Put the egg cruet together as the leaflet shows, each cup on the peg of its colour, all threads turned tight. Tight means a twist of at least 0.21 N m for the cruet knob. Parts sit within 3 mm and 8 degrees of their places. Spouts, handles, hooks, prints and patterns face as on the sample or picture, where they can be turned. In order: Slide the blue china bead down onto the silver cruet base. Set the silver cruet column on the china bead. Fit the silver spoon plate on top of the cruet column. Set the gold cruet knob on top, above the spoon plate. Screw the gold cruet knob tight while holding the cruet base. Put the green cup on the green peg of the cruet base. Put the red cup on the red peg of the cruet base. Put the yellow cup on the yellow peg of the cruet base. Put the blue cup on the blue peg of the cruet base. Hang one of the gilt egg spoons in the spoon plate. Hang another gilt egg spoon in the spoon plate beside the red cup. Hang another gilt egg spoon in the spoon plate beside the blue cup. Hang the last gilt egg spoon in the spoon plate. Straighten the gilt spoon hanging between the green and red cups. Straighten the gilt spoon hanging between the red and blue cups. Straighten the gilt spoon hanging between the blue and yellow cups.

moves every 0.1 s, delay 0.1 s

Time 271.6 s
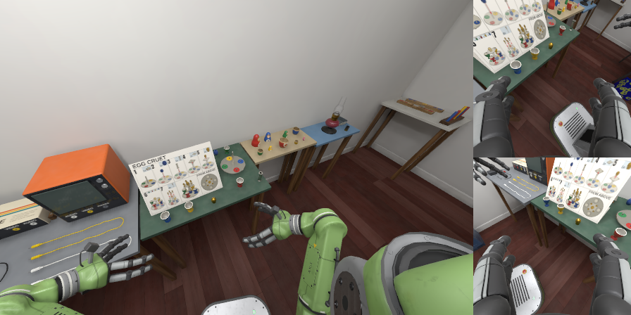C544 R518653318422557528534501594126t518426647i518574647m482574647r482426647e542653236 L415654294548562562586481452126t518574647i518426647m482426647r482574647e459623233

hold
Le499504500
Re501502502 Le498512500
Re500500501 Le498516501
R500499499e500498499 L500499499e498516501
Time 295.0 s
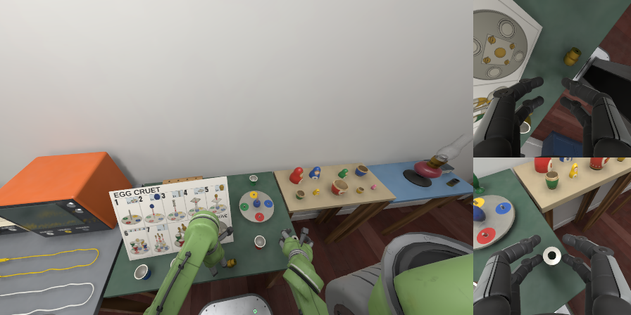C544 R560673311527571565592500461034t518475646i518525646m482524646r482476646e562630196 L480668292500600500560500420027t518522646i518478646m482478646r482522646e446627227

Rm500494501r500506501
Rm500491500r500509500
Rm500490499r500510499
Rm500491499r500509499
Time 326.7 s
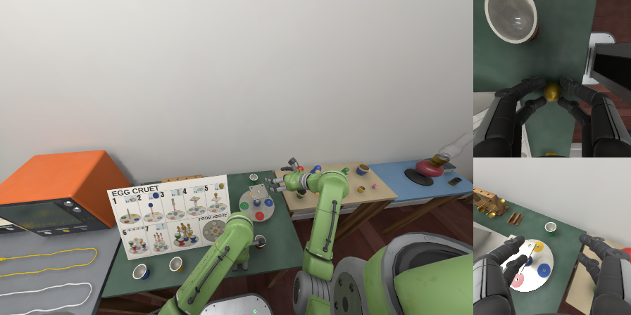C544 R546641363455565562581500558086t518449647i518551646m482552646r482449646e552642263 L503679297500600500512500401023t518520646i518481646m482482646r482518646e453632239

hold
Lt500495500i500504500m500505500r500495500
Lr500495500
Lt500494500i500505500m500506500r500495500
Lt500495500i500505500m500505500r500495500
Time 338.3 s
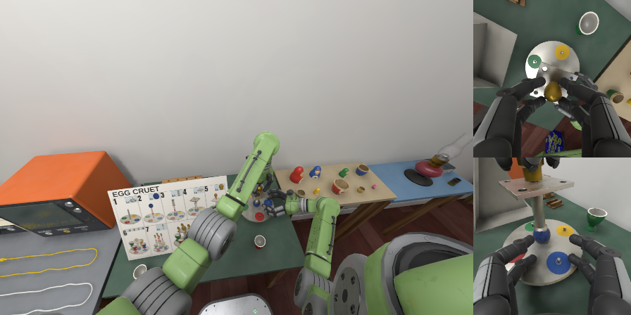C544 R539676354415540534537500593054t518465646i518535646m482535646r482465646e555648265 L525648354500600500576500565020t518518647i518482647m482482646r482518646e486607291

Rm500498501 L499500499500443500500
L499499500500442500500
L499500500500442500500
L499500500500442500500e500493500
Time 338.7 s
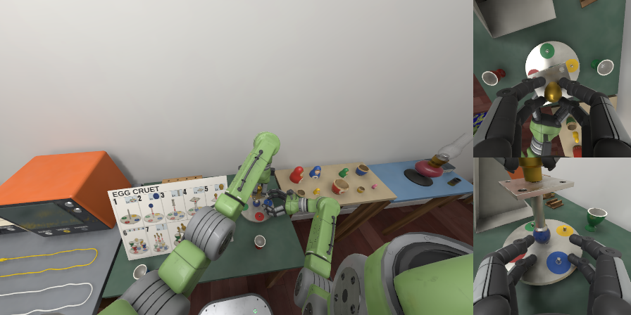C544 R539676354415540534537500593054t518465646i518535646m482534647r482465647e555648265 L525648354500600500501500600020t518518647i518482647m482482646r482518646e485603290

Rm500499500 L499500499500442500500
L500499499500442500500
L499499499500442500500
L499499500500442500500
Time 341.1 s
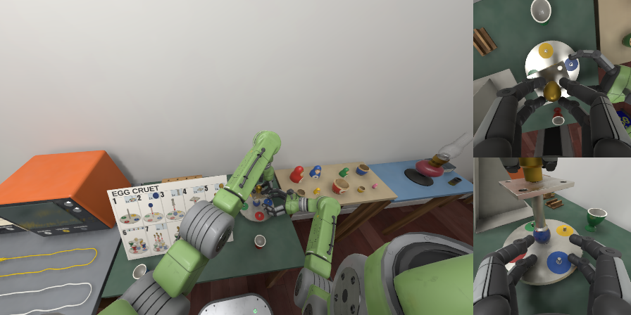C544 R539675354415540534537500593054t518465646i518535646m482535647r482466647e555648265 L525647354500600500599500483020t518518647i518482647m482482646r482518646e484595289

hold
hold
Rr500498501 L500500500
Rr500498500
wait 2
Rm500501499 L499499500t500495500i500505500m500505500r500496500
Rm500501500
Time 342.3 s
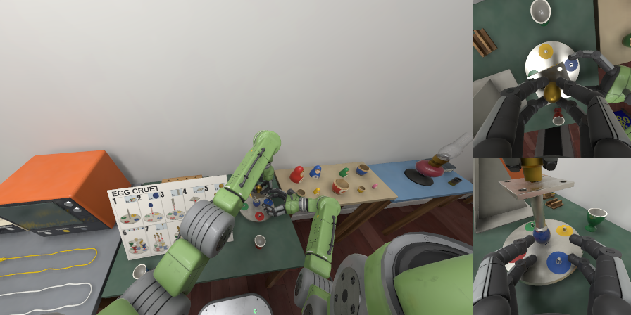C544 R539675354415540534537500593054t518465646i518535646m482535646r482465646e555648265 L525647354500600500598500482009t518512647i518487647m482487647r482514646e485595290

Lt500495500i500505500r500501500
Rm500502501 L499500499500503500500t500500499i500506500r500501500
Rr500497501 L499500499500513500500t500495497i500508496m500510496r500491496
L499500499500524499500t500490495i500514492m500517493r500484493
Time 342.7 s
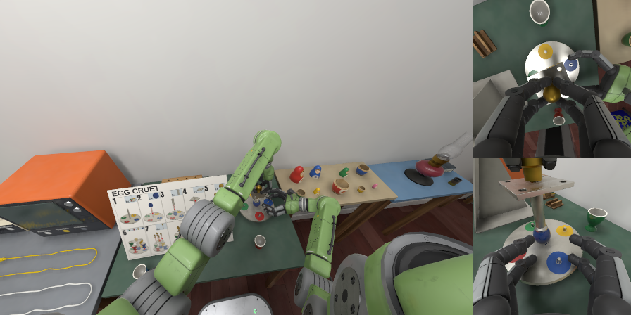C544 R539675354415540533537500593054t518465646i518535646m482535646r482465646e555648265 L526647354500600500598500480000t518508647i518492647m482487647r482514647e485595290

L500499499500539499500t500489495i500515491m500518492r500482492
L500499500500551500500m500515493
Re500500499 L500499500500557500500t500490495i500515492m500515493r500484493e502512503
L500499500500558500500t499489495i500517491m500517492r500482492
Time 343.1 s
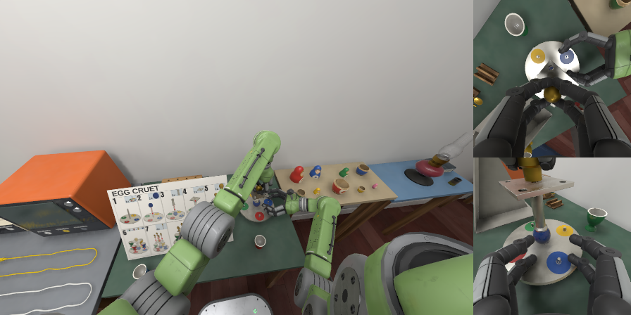C544 R539675354415540534537500593054t518465646i518535646m482534647r482465647e556648265 L526647354500600500575500433000t519506645i518494646m482492646r482510645e485597290

L499499500500557500500t499487493i500519489m500519490r500480490
Rm500503500 L499499499500557499500t499486493i500520489m500520490r500479490
L499498499500558499500i500521489m500519490
Re500500499 L499498499500558500500e502511503
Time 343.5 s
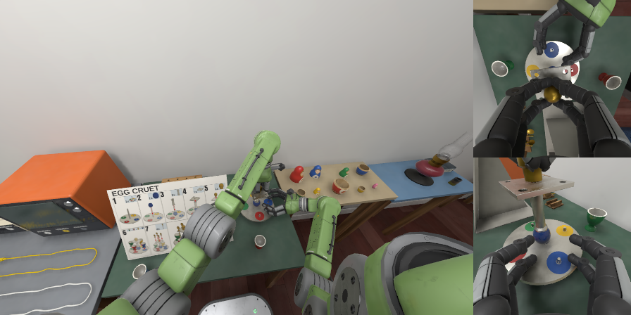C544 R539675354415540534537500593054t518465646i518535646m482534647r482465647e555648265 L525647354500600500500500400000t519505645i518494646m482494645r482508645e485602291

L499498499500558500500
L499498500500558500500
L499499500500558500500e501500501
L499499499500557500500
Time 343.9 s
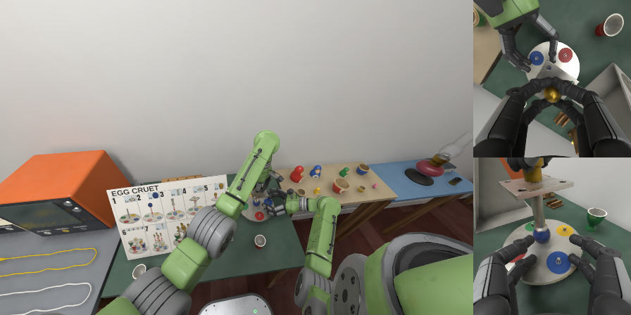C544 R539674354415540534537500593054t518465646i518535646m482535646r482465647e555647265 L525647354500600500425500434000t519505645i518494646m482494645r482507645e486606292

L499499499500557500500e500499501
L499498500500558500500e500499501
L499498500501558500500e500499501
Rm500502501r500497500 L499499500501558500500
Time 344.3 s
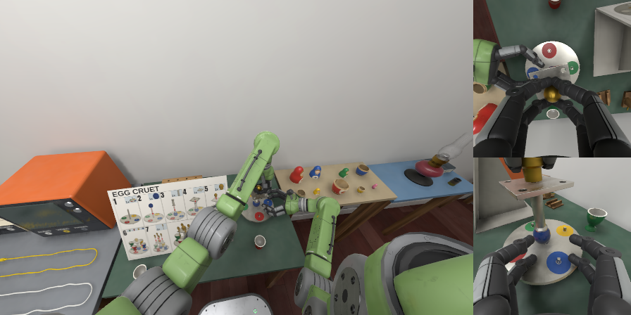C544 R539675354415540534537500593054t518465646i518535646m482535646r482465647e555647265 L526648354500600499401500512000t519505645i518494646m482494645r482507645e486607292

Rr500496500e500501499 L499499500500558500500e500498500
L499498500500557500500
L499499500500557500500e500500501
L499498500500558500500e500500501
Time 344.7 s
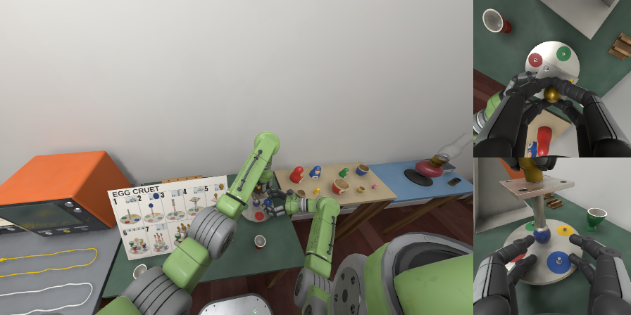C544 R539676354415540534537500593054t518465646i518535646m482536647r482465647e555648265 L525648354500600500443500582000t519505645i518494646m482494645r482507645e486607292

Rm500501500 L500498500500558500500e500499501
L500499500501558500500e500500501
Rr500499500 L500499500500558499500
Re500501500 L500498499500558499500e500498500
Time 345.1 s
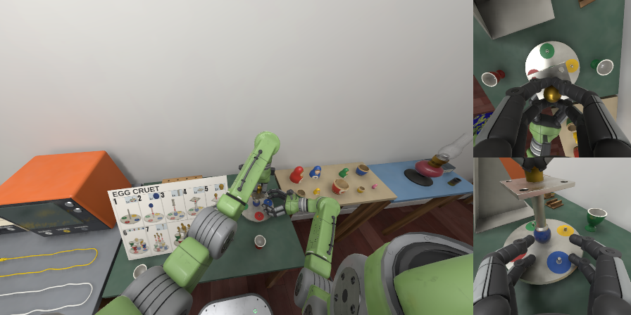C544 R539676354415540534537500593054t518465646i518535646m482536647r482463646e556648265 L525648354499600500524500597000t519505645i518493646m482494645r482507645e486607292

Rr500500501 L500499499500558500500
Rm500500501 L500499499500556500500
L500498499500546499500
Rr500501500 L500499499500533499500
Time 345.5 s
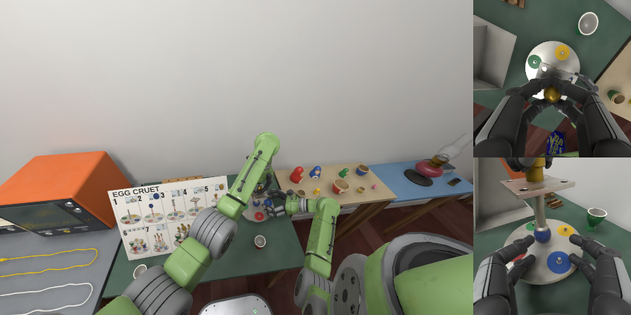C544 R539676354415540534537500593054t518465646i518535646m482536647r482463647e556648265 L525648354499600500588501547000t519505645i518493646m482494645r482507645e486608292

Rm500499500 L500499499500519500500
Rr500502500 L500498499500507500500
hold
hold
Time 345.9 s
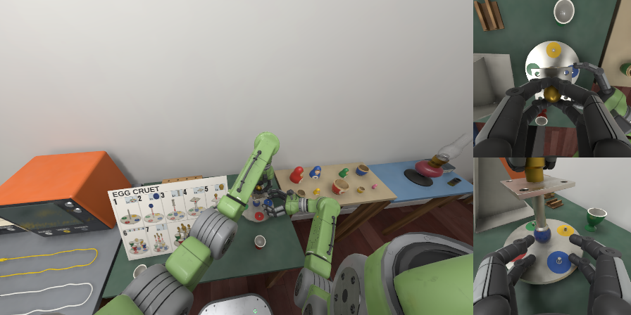C544 R539676354415540534537500593054t518465646i518535646m482536647r482463646e555648265 L525648354499600500599501517000t519505645i518493646m482494645r482507645e486610292

Rr500503500 Lt499489494i500519489m500516491r500484491
Lt499499498i500507496m500505497r500494497
Rm500498499 L500499499500499500500t499509501i500494500m500492501r500506501
Rr500504500 Lt499513502i500489501m500488502r500511502
Lt499513502i500487501m500487502r500512502
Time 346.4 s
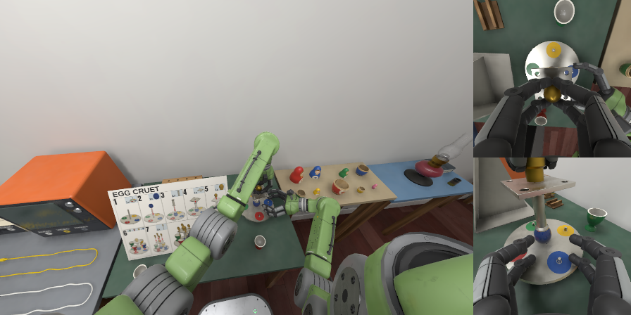C544 R539676354415540534537500593054t518465646i518535646m482536647r482463646e556648265 L526648354500600500598500518001t519509645i518491646m482491645r482509645e486610292

Rr500504501 L499499499500498500500t499509501i500489501m500489502r500511502
Rm500497500 L499500499500488500500t500502500i500495500m500496500r500503500
L499500500500475500500i500500499m500500499
Rr500504500 L499500500500460500500i500502500m500502500
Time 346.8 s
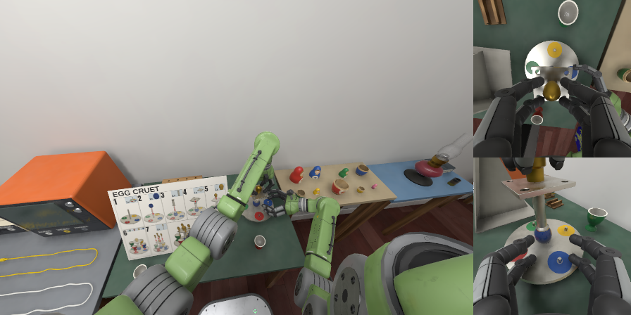C544 R539676354415540533537500593054t518465646i518535646m482536646r482464647e555648266 L526648354500600500595500530024t518520647i518480647m482480647r482520647e486609292

L499500499500449500500t500499500r500499500
L499500499500443500500m500501500r500499500
L499499499500442500500
Rr500505500 L499500499500442500500
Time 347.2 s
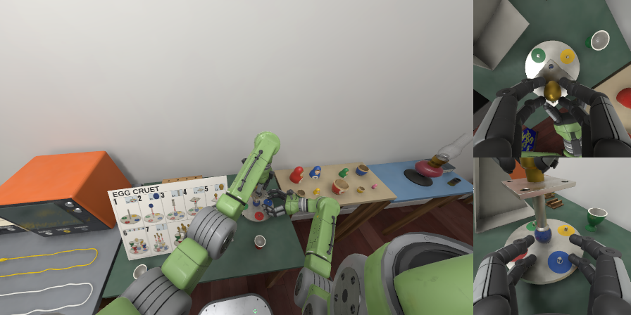C544 R539676354415540533537500593054t518465646i518535646m482535646r482464647e556648266 L526648354500600500550500587021t519518647i518482647m482482647r482518647e486606292

L499500500500442500500
L499499500500442500500
Rm500497501 L499499500500442500500e499493500
L500500499500442500500
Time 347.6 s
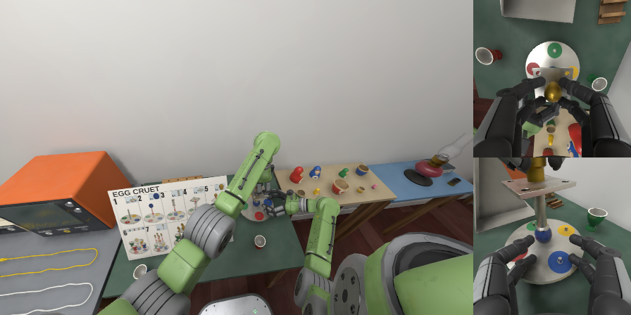C544 R539676354415540533537500593054t518465646i518535646m482535646r482465647e556648266 L525648354500600500467500595020t519518647i518482647m482482646r482518647e485601291

L500500499500443500500
Rm500497500r500504499 L500500499500443500500
L499500500500442500500e499494499
L499499500500442500500
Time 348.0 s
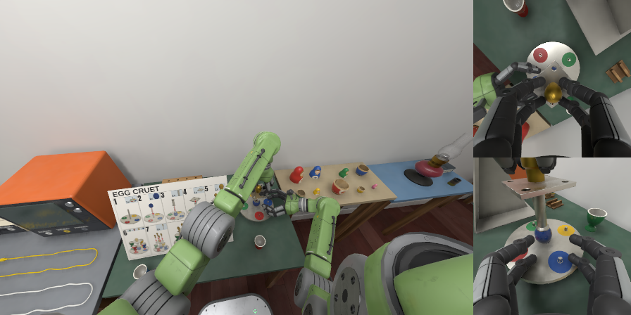C544 R539676354415540534537500593054t518465646i518535646m482535647r482465647e555648265 L526648354500600500408500538020t519518647i518482647m482482646r482518647e485597290

L499499500500442500500e500498499
Re500502500 L500499499500442500500e500503500
L499500499500442500500
Rm500496499e500499500 L499499500500442500500e500500500
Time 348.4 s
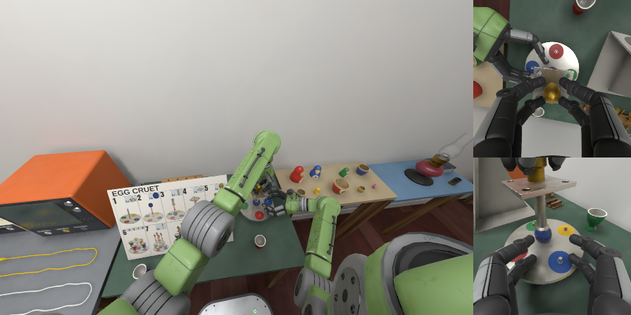C544 R539675354415540534537500593054t518465646i518535646m482535647r482465646e555648265 L526647354500600500410500456020t519518647i518482647m482482646r482518647e485596290

L499500499500442500500e500502500
L500500499500442500500e500501500
L500500499500442500500e500500499
L499499499500442500500e500500500
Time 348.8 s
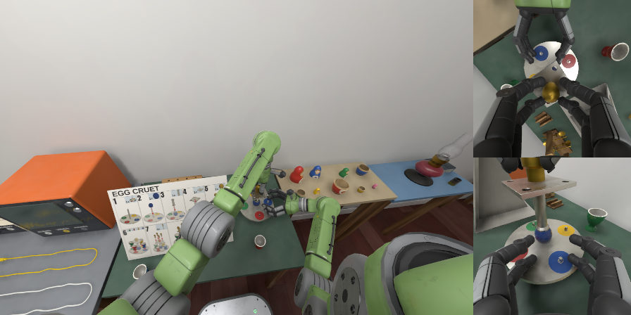C544 R539675354415540534537500593054t518465646i518535646m482534646r482465646e555648265 L526647354500600500474500403020t519518647i518482647m482482646r482518647e485596290

L499499500500442500500e500500499
Rm500498499 L499500500500442500500e500501499
Rr500503500 L499500499500442500500e500500500
L500500499500442500500e500500500
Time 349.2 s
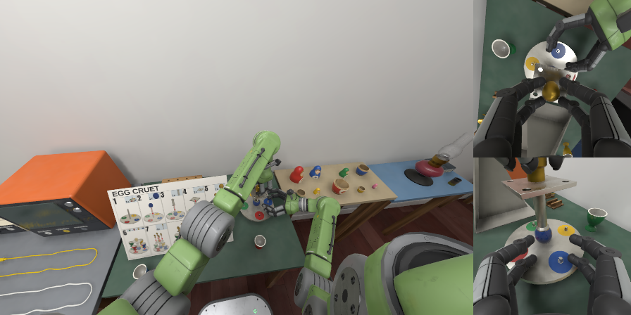C544 R539675354415540534537500593054t518465646i518535646m482534646r482466646e556648265 L525647354500600500555500417020t519518647i518482647m482482646r482518647e485596290

Rm500499500 L500499500501444500500
Re500500499 L500500499500454500500e500500500
Rm500500501 L499499499500466500500
Rr500502501 L499500499500481500500e500502500
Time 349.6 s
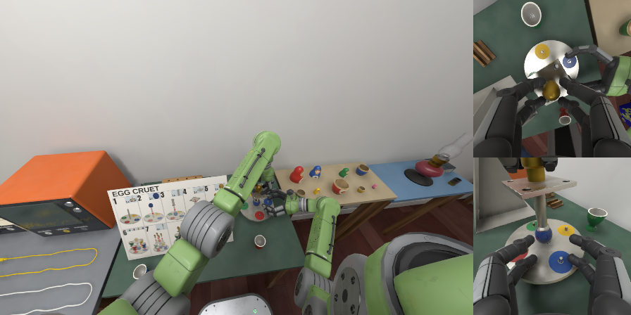C544 R539675354415540533537500593054t518465646i518535646m482534646r482466646e556647265 L526648354500600500597500475020t519518647i518482647m482482646r482518647e484595290

hold
hold
Rm500501500 L499499500
Rr500501500
hold
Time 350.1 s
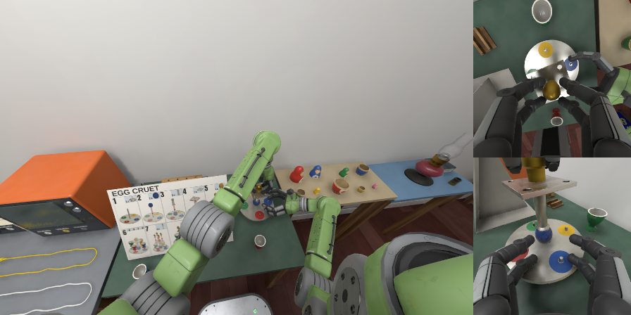C544 R539675354415540533537500593054t518465646i518535646m482534647r482466647e555647265 L525647354500600500599500486020t519518647i518482647m482482646r482518647e484595290

L499500500t500495500i500505500m500505500r500495500
Rr500500501 L499500502
Rm500501501 L499500503t500495500i500505500r500495500
Rr500499501 L499499501500501500500t500495500i500506500m500505500r500495500
Rr500499500 L499499500t500495500i500505500m500505500r500495500
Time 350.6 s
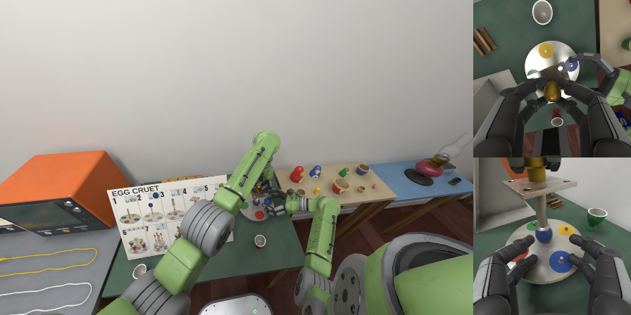C544 R539675354415540533537500593054t518465646i518535646m482534646r482467647e556647266 L525647355500600500599500485011t519513647i518486647m482486646r482514647e485595290

Rm500502500r500498500 Lt500495500i500506500m500505500r500495500
Lt500494500i500506500m500505500r500494500
L499500499500501500500t500494499i500506499m500506499r500493499
L499500499500507500500t500497499i500503499m500503499r500496499
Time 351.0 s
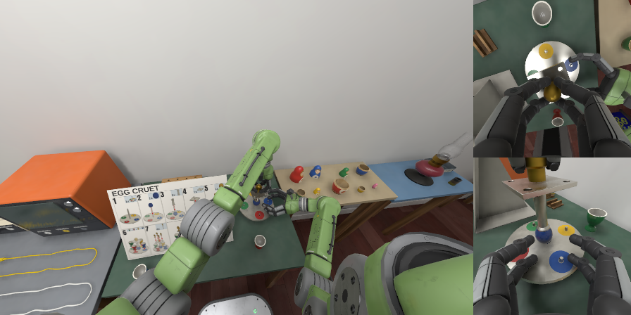C544 R539675354415540534537500593054t518465646i518535646m482534647r482467647e555647265 L525647355500600500599500485002t519509648i518491648m482490647r482511648e485595291

Rm500502500r500497500 L499500499500518500500t500491496i500513494m500512495r500487494
Rm500503500 L499500499500532500500t499485493i500521489m500520490r500479489
Rr500497500e500500499 L499500500500546500500t499482491i500526486m500525487r500474486e501511502
L499499500500554500500
